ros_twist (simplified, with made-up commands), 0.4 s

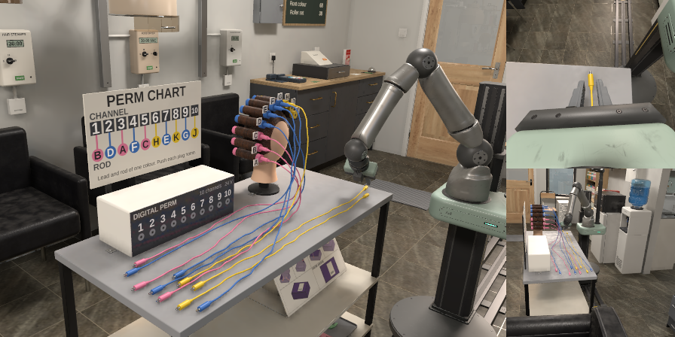R 212 -322 845, -70 -11 -71, -15 99 0, 22. Base. Camera 1755 364 1429, -74 -59 -32, -63 77 4

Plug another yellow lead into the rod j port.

twist: {linear: {x: -0.045, y: -0.009, z: -0.047}, angular: {x: 0.02, y: 0.01, z: 0.02}}
gripper: {position: 0.022}
cmd_vel: {linear: {x: 0.000, y: 0.000}, angular: {z: 0.000}}
